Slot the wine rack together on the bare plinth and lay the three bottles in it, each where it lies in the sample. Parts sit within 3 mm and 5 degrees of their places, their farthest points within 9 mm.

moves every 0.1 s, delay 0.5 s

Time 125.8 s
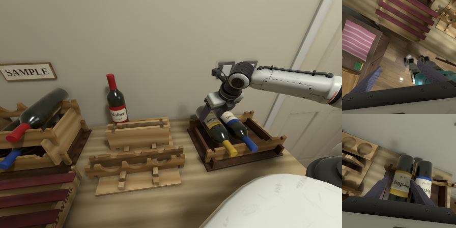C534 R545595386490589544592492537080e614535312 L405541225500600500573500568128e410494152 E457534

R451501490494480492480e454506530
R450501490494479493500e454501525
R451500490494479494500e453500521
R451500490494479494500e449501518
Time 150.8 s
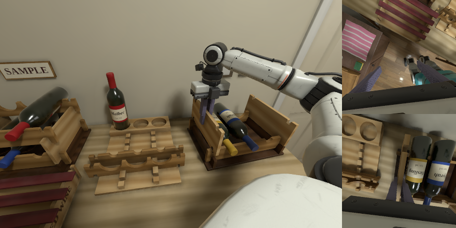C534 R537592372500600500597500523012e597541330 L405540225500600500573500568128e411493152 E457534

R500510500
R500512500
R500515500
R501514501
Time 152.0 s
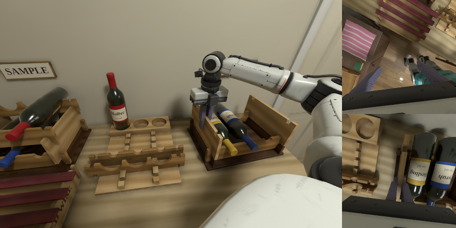C534 R537598373500600500597500523012e598541330 L405540225500600500573500568128e411493153 E457534

hold
hold
hold
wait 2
R500497500
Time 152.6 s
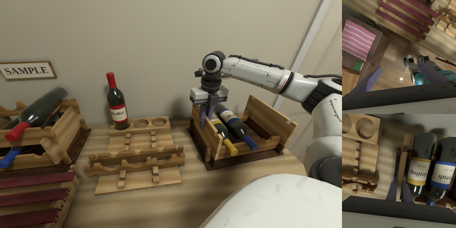C534 R537598372500600500597500523012e598541329 L405540225500600500573500568128e411493152 E457534

R500493500
R500486500
R500478500
R499471500500498500500
R499466500500494500500
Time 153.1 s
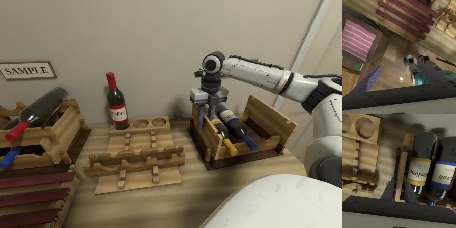C534 R537599372500600500597500523028e598541329 L405540225500600500573500568128e411493152 E457534

R495470498500489500500
R488479494500483500500
R480491490500478499500e488496508 Le500500500
R471504487500474499500
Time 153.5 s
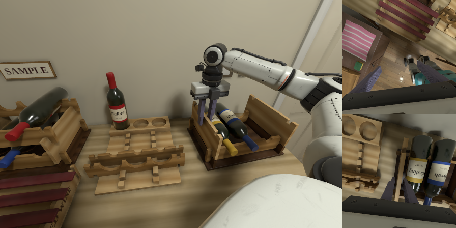C534 R537593372500600500597500523028e597541330 L405540225500600500573500568128e411493152 E457534

R465512484500473500500
R462517481500473500500
R460518479500474500500
R458518479500476500500
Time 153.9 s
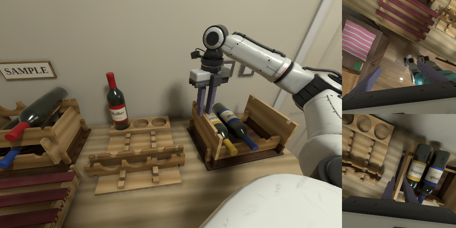C534 R533580370500600500590500543028e594540332 L405540225500600500573500568128e411493152 E457534

R457517478499477500500
R456516477499477501500
R457515476500477501500
R457515476500477501500e465505508
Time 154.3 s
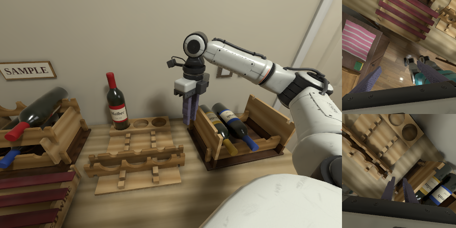C534 R518585363500600501566499575028e586540337 L405540225500600500573500568128e411493152 E457534

R457516477500477500500e462503507
R457516478500478500500
R461515479500480501500
R467514482500483501500
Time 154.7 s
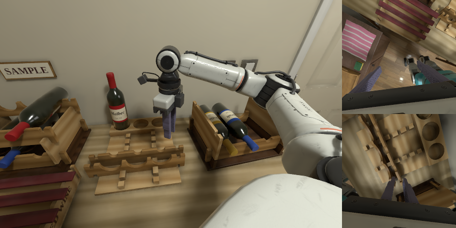C534 R499592353500600500535500594028e573543342 L405540225500600500573500568128e411493152 E457534

R477512488500488501500
R487508493500493501500
R494505497
R498502499500499500500
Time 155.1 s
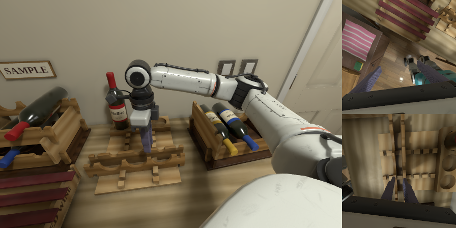C534 R480599343501600500501500600028e556545345 L405540225500600500573500568128e411493152 E457534

hold
hold
R500504500
R500508500
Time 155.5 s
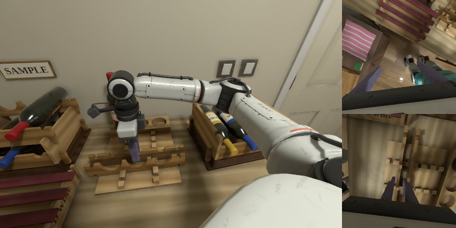C534 R471604338500600500485500599028e546548345 L405540225500600500573500568128e411493152 E457534

R501516499
R501522499500499500500
R500525500
R500526500
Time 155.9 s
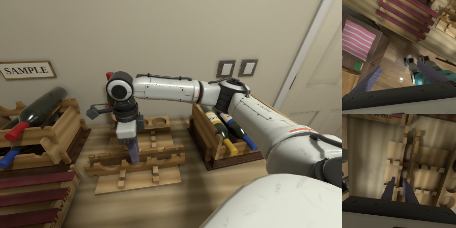C534 R471604338500600500485500599028e545548345 L405540225500600500573500568128e411493152 E457534

R499524500
R500520500
R500513500
R500507500
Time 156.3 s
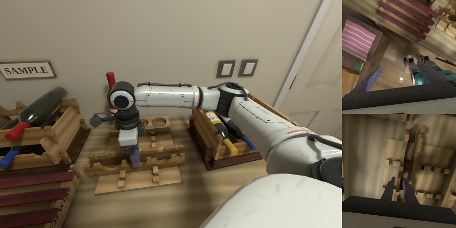C534 R471610337500600500484500599028e546551345 L405540225500600500573500568128e411493152 E457534

hold
R500501500
R500500500500500500472
hold
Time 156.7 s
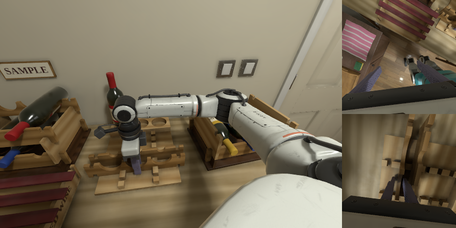C534 R471621337500600500484500599028e546555344 L405540225500600500573500568128e411493152 E457534

hold
hold
hold
hold
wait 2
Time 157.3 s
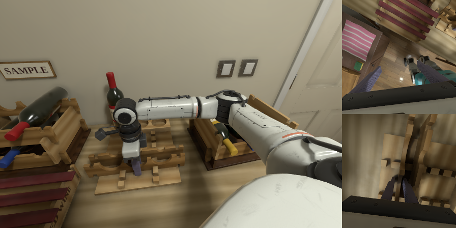C534 R471623337500600500484500599028e546556344 L405540225500600500573500568128e411493152 E457534

R500496499
R500491499
R500481499
R500474499e500487502
R500469499e499485502
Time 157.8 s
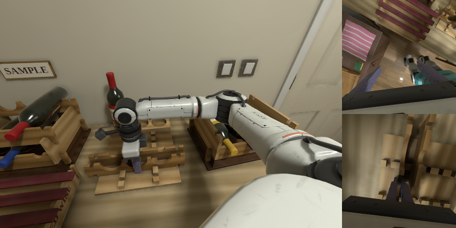C534 R471623337500600500484500599012e546556344 L405540225500600500573500568128e411493152 E457534

R500468501e498486502
R500469501e498486502
R500471500
R500479500
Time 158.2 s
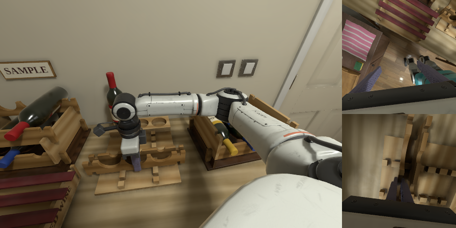C534 R471617337500600500484500599012e546555344 L406540225500600500573500568128e411493152 E457534

R500488500
R500494500
hold
hold
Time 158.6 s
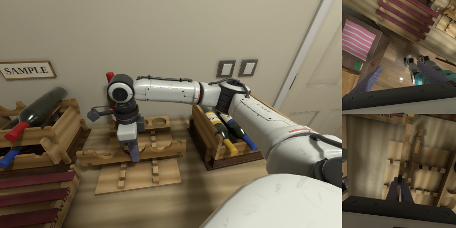C534 R471604337500600500484500599012e545548345 L405540225500600500573500568128e411493152 E457534

hold
R502497503
R506492507
R512484513
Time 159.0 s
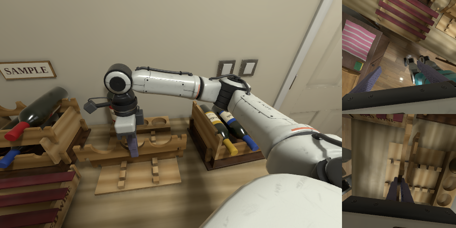C534 R471599337500600500484500599012e545546345 L405540225500600500573500568128e411493152 E457534

R517477518
R522471523e520482501
R525467527e523476499
R527468528e524477498
R530473528e523483497
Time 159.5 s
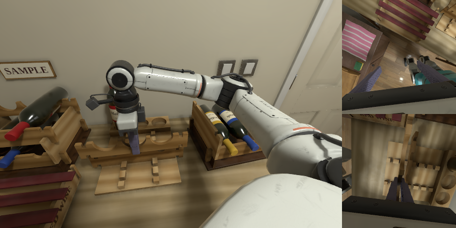C534 R473597339500600500484500599012e546545345 L406540225500600500573500568128e411493152 E457534

R533480529e525488496
R536488530500499500500
R540494530
R542498530501499500500
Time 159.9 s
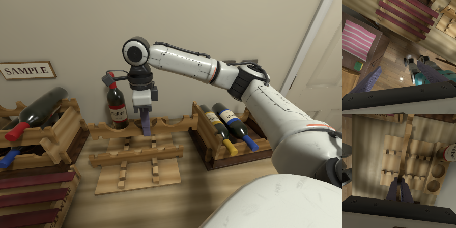C534 R483584350500600500484500599012e554538345 L405540225500600500573500568128e411492152 E457534

R542500530501499499500
R542500530
R542500530500499499500
R542499531
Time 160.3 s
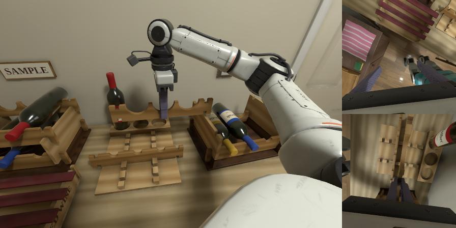C534 R496577361500600500483500599012e565533344 L405540225500600500573500568128e411493152 E457534

R542499531501499500500e516498493
R542500530501499500500
R542500530501499499500
R542500530
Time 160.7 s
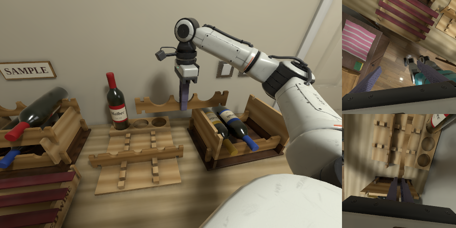C534 R517576376500600500481500598012e576535341 L405540225500600500573500568128e411493152 E457534

R542499528501499500500
R543499524501498500500
R544500519
R543502514
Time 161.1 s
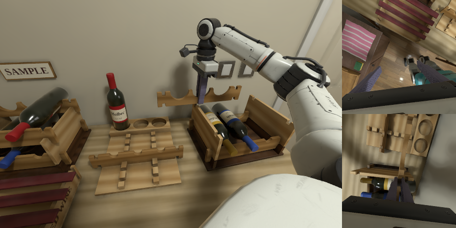C534 R535577390500600500480500598012e583535338 L405540225500600500573500568128e410493152 E457534

R536504509
R526506505500499499500
R514506503
R506505501
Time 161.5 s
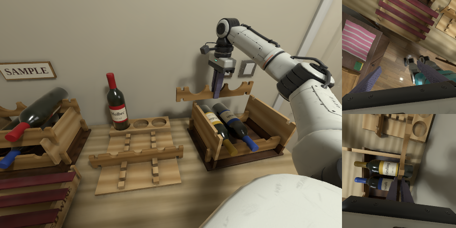C534 R554577401500600500477500597012e584535338 L405540225500600500573500568128e410493152 E457534

hold
hold
R499500500
hold
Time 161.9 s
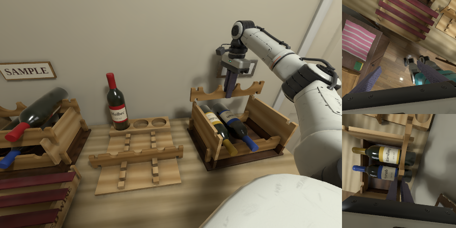C534 R568579405500600500477500597012e587535336 L405540225500600500573500568128e410493152 E457534

hold
R500499500
R500500500
R500503500
R500506500
R500507500
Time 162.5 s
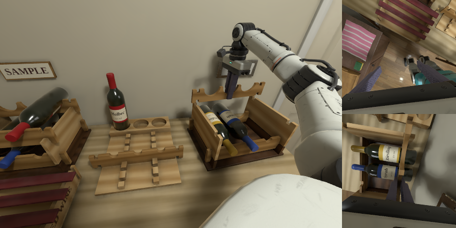C534 R569580405501600500477500597012e587536336 L405540225500600500573500568128e411493152 E457534

R499508499
R499509499
R500509500
R501508500
R501506500
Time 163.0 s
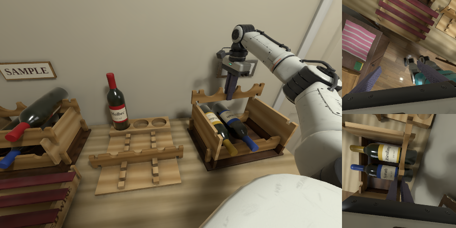C534 R569582405500600500477500597012e588536336 L405540225500600500573500568128e411493152 E457534

R501506500500500500500
R501506500
R501506500
R501507500500500500500
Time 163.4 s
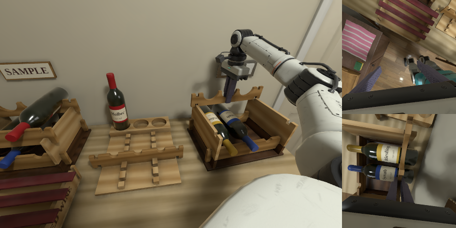C534 R569586405501600500477500597012e589537335 L405540225500600500573500568128e411493152 E457534

R501510500
R502512500
R504512501
R505512501
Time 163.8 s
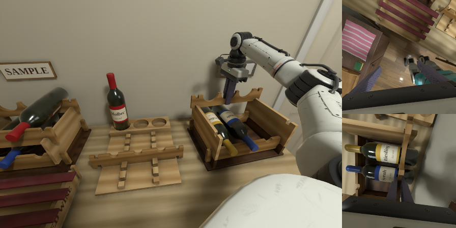C534 R569587405500600500477500597012e590538335 L406541225500600500573500568128e411493152 E457534

R505513501
R505511501
R505509501
R505507501
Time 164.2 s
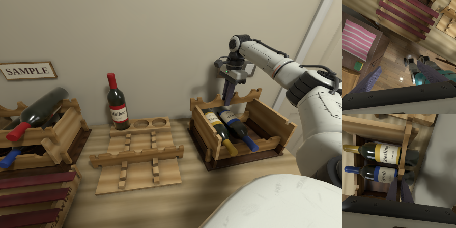C534 R568589405501600501477499597012e590538335 L406541225500600500573500568128e411493153 E457534

hold
hold
R502504500499500501500
R500501500499500502500
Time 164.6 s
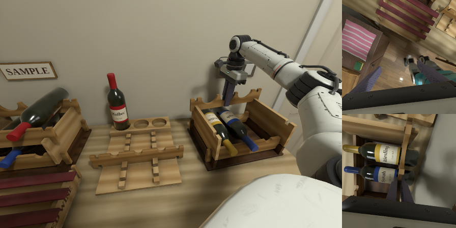C534 R568589405500600501477499597012e591539335 L406541225500600500573500568128e411493153 E457534

R499499499499500503500
R499498498499500504500
R502499497
R505500497
R508501498
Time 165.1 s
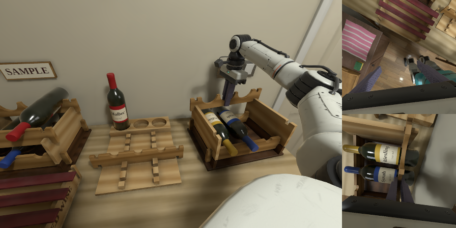C534 R568589405500600501477499597012e590538335 L406541225500600500573500568128e411493152 E457534

R510502500
R509503502
R508504504
R505505505
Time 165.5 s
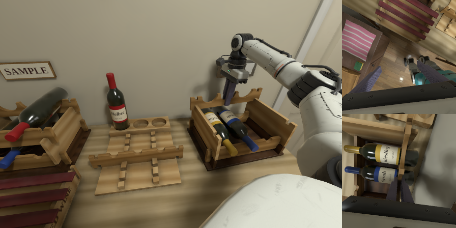C534 R568588404498600501477499597012e591538334 L406540225500600500573500568128e411493152 E457534

R502505505
R499505503
R497505501
R500505501
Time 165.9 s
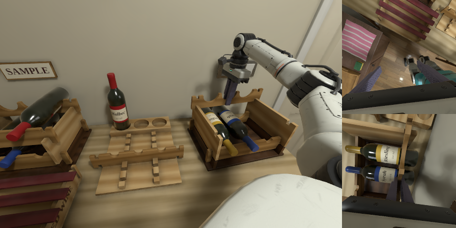C534 R569588405496600500477499597012e591538335 L406541225500600500573500568128e411493153 E457534

R504505501
R505507501
R505510501
R504512501
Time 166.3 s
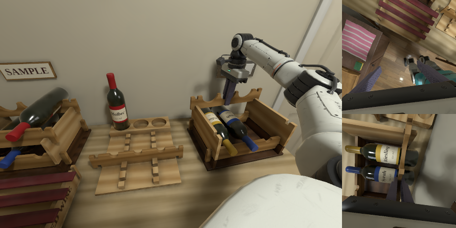C534 R568588405497600499477500597012e589538336 L406541225500600500573500568128e411493153 E457534

R502509501
hold
hold
R503505500
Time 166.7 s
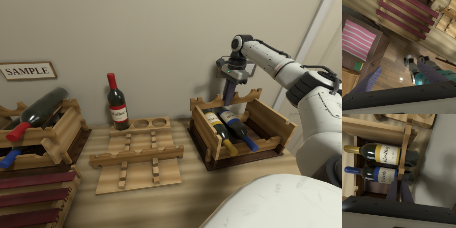C534 R568590405497600500477499597012e591539335 L406541225500600500573500568128e411493153 E457534

R503501500
hold
hold
hold
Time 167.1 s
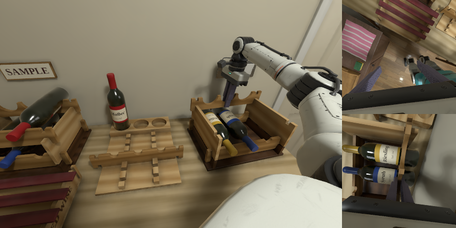C534 R568591405495600500477499597012e591539335 L406541225500600500573500568128e411493153 E457534

R505502501500500499500
R508503501499500500500
R508504502
hold
hold
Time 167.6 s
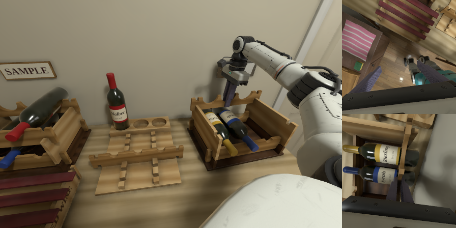C534 R568591405495600499477499597012e591539334 L406540225500600500573500568128e411493152 E457534

R506504501
R503503500
R501501500
hold
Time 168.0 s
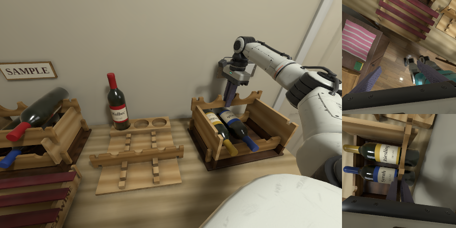C534 R569591405495600499477500597012e591539335 L406541225500600500573500568128e411493153 E457534

R501501500
hold
hold
R501501500500500500516
hold
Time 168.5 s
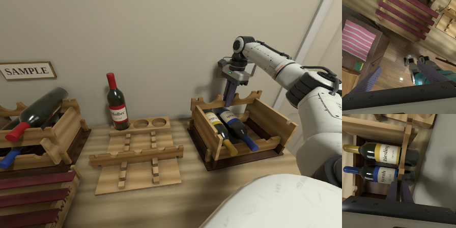C534 R569591405495600499477500597012e590539335 L406540225500600500573500568128e411493152 E457534

hold
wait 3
R500497500
R500493500
R499486500
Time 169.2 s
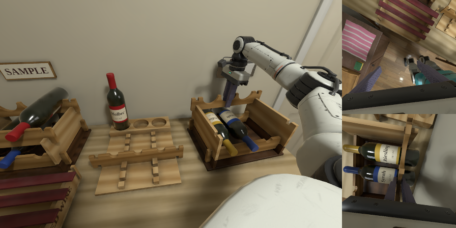C534 R569591405495600499477500597028e590539334 L405540225500600500573500568128e411493152 E457534

R499478500
R496471500
R490469499
R480472497
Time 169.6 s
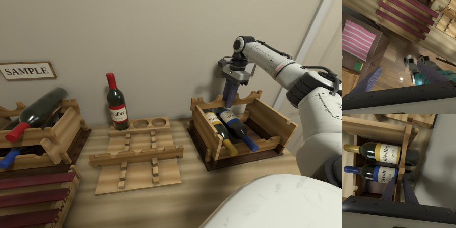C534 R569590405495600499477500597028e590539334 L405540225500600500573500568128e411493152 E457534

R468478496
R459485494500501499500
R454490490
R453494485500501499500
